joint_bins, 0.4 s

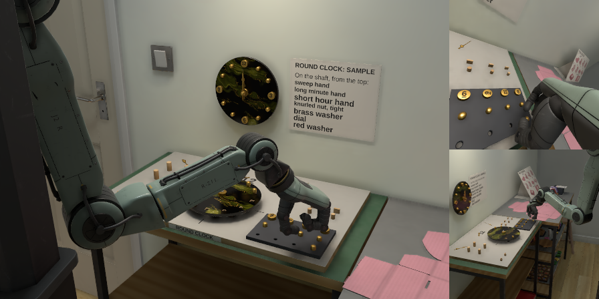R joints 52 3 103 -6 -70 10, 405 -410 909, 0 1 -100, 49 -87 -1, 7, tips 22 38 129, 24 75 130, 8 53 90, -14 48 79. Torso joints 768. Base. Camera -572 -467 1517, 90 22 -38, 23 -97 -2

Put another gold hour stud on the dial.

139 135 120 135 130 117 16 128 128 128 128 128 128 128 128 128 128 128 128 128 128 128 128
